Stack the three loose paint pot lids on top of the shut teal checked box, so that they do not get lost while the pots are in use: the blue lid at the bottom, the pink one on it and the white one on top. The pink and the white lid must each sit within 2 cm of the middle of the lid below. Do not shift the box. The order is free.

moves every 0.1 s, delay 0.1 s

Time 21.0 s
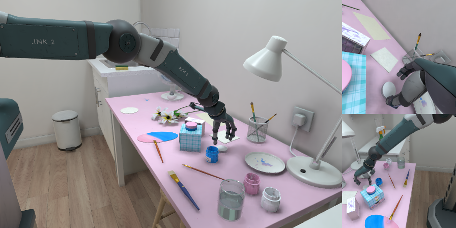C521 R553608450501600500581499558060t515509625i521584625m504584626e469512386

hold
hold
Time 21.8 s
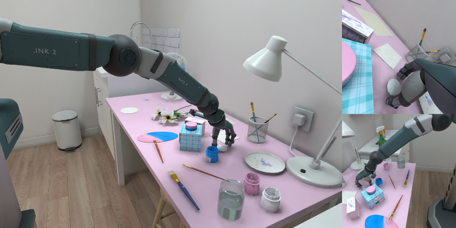C521 R553615450501600500581499558060t515509625i521584625m504584626e468519385

hold
R500501500
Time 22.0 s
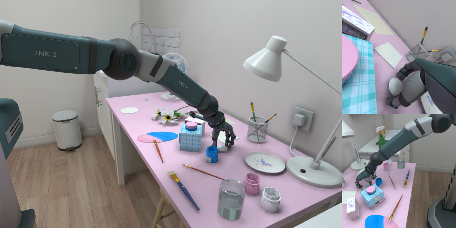C521 R553616450501600500581499558060t515509625i521584625m504584626e468520385

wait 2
Rt500505500i500495500m501495500
hold
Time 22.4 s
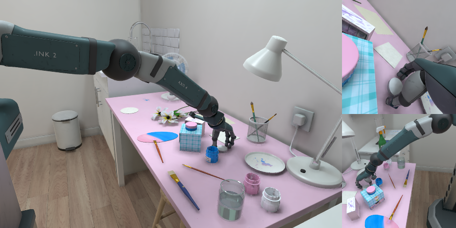C521 R553616450501600500581499558060t515509625i521584625m504584626e468521385

Rt500505500i500495500m500495500
Rt500504500i500495500m500494500
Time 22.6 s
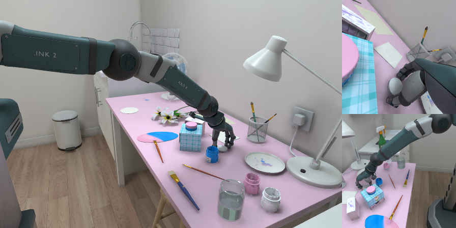C521 R553616450501600500581499558054t515512625i521581625m504581626e468521385

Rt500504500i500495500m500494500
Rt500504500i500495500m500494500
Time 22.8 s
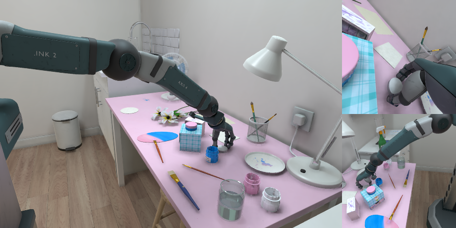C521 R553616450501600500581499558049t515514625i521578625m504578626e468521385

Rt500504500i500495500m500494500
Rt500499500i500495500m500500499
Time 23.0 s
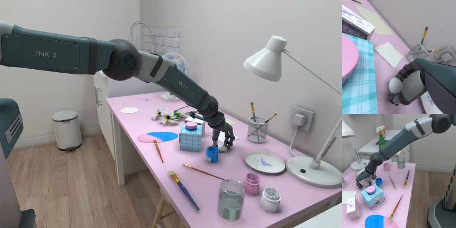C521 R553616450501600500581499558044t515516625i521575625m504575626e468521385

Rt500505499i500499500m500498499
Rt501511498i500497499m500497498
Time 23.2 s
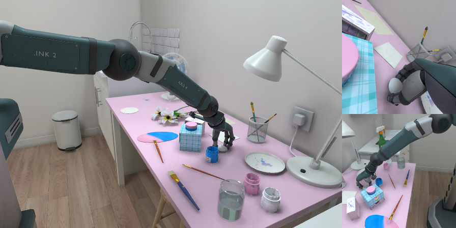C521 R553616450501600500581499558044t515514625i521573625m504574626e468521385

Rt501516498i500494499m500495499
Rt501513498
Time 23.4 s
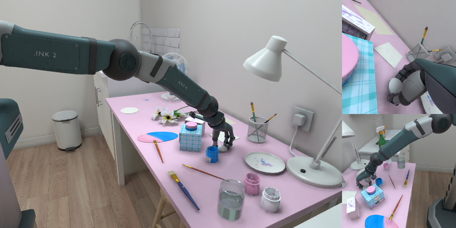C521 R553616450501600500581499558042t515516624i521574625m504574625e468521385

R500496500t500513498i500492499m500493499
R500489500
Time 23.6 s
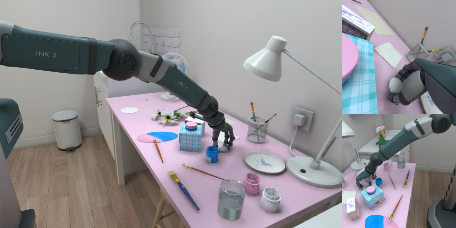C521 R553616450501600500581499558041t516518624i521574625m504574625e468521385

R499477500
R497464500
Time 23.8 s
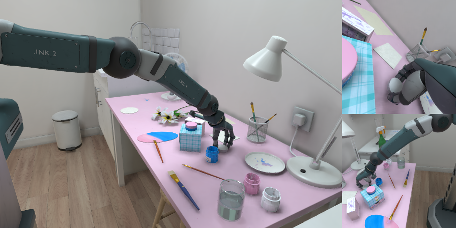C521 R553614450501600501581499558041t515518624i522573625m504574626e469518385

R493455502500499500500t500509499i499495499m501495498
R488452503500498500500
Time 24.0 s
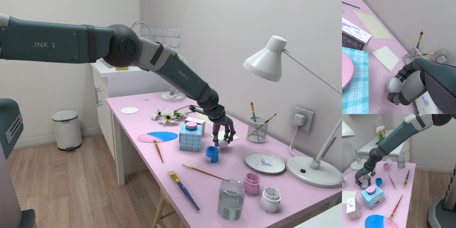C521 R552607450501600501581499558041t515517624i522573625m504574626e469510386

R480455505500497500500
R471461507500496501500t500511499i500494499m500495499
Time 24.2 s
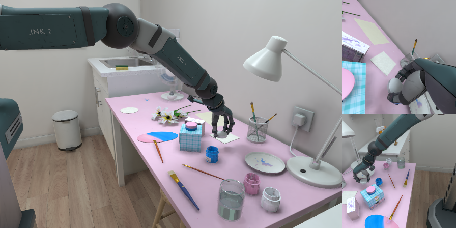C521 R550597451502600501580498559041t515517624i521573625m504573625e468499386

R462471510499495501500t500513498i500493499m500494499
R455483512499494501500t501514498
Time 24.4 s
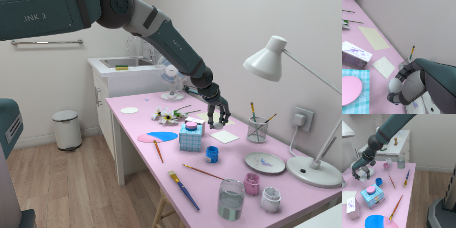C521 R542587453502600501578498562041t515517625i521573625m504573625e463484387

R455493512500494501500
R459499511500495501500t500512499i499494499
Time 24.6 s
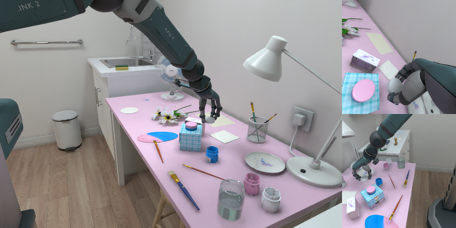C521 R533584455501600500576499566041t515517624i521573625m504573626e459478388

R468502509500496500500t500510499i499495499m500495499
R479503507500497500500
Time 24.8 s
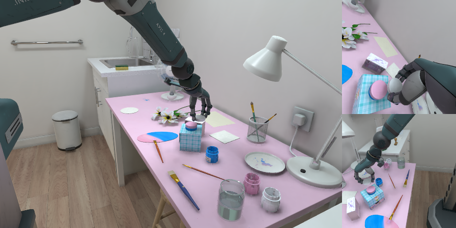C521 R527584457501600501574499567041t515517625i521573625m504573626e457476388

R488503504
hold
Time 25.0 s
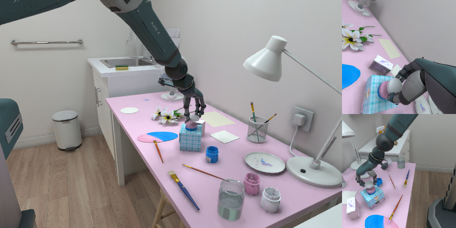C521 R521585458501600501572498569041t515517625i521573625m504573626e455474390

hold
hold
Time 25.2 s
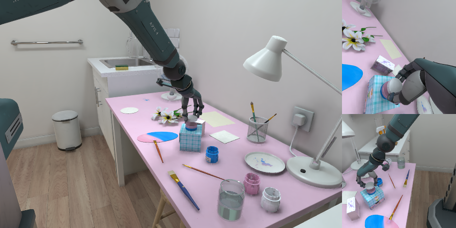C521 R521585458501600501572499570041t515517625i521573625m504573626e455474390

R499506501
R499512501
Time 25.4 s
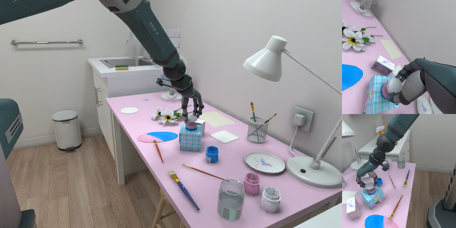C521 R521585458501600501572499570041t515517625i521573625m504573626e455474390

R500513501
R500509501500500500500
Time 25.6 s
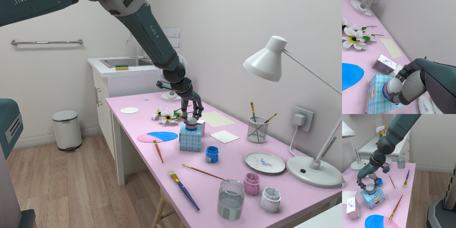C521 R521589459501600501572499570041t515517625i521573625m504573626e456477391

R500505500
hold
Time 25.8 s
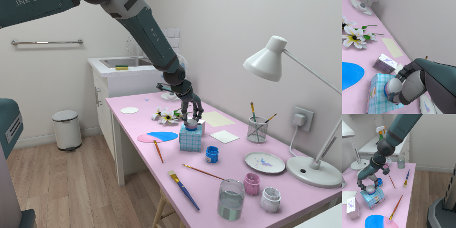C521 R520590459501600501572499570041t515517625i521573625m504573626e456477391

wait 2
Rt500509498i500496499
R500499500t500504500i500498500m500498500
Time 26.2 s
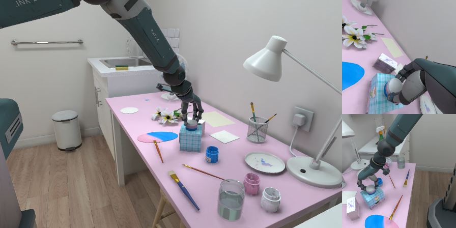C521 R521590459501600501572499570041t515517625i521573625m504573626e456478391

Rt500499500i500501500m500501500
R500498500t500497500i500503500m500503500
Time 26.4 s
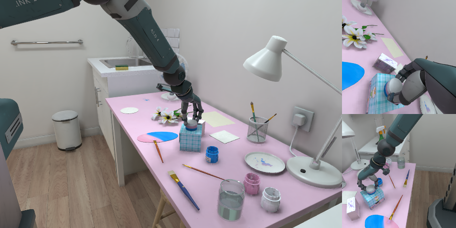C521 R521590459501600501572499570043t515516625i521574625m504574626e456477391

R500491500t500496500i500505500m500505500
R499482500t500489500i500512500m500512500
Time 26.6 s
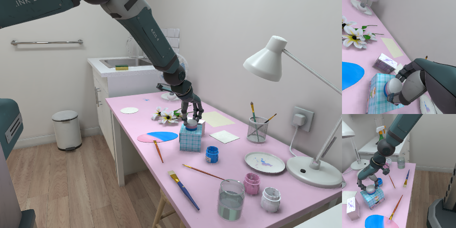C521 R521590459501600501572499570045t515515625i521575625m504575626e456477391

R496468496t500493500i500510500
R491459492
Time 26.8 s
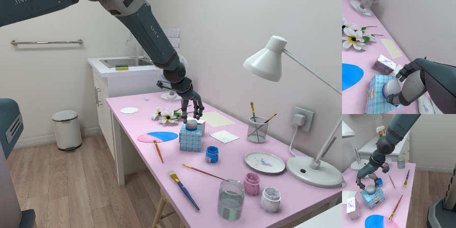C521 R521586459501600501572499570054t515511625i521580626m504580626e455475390

R485461486
R481471481
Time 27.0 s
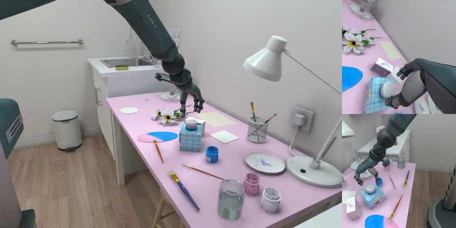C521 R519578457501600501572498570064t515507625i521586625m504586626e452468387

R483482483
R488490488
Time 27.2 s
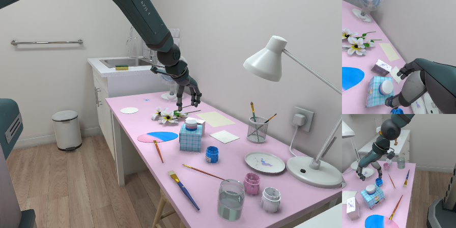C521 R515571453501600501572498570065t515507625i521586625m504587626e449461384

R493496494t500501500
hold
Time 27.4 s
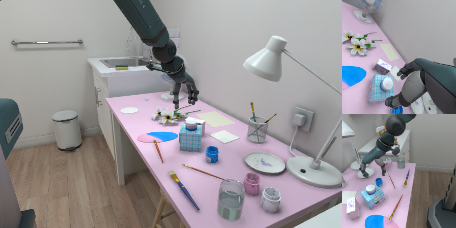C521 R512569451501600501572498570065t515507625i521586625m504587626e447457382

hold
hold
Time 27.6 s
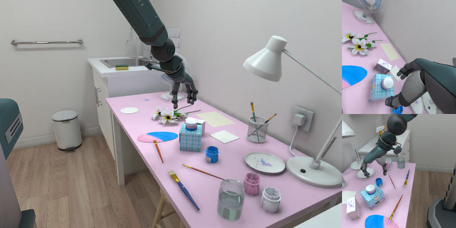C521 R511569450501600501572499570064t515507625i521586625m504587626e447456382

hold
hold
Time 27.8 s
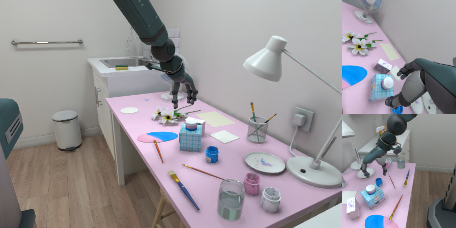C521 R512569450501600501572499570064t515507625i521586625m504587626e447456382

hold
hold
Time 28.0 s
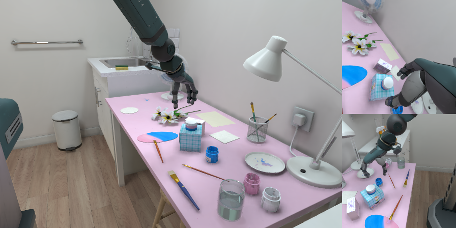C521 R512569450501600501572499570064t515507625i521586625m504587626e447456382

hold
hold
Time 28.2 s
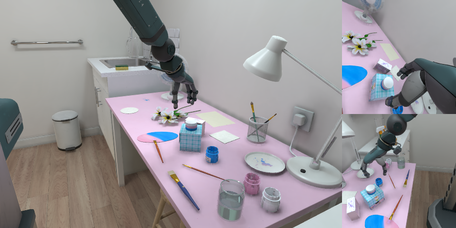C521 R512569450501600501572499570064t515507625i521586625m504587626e447456382

done
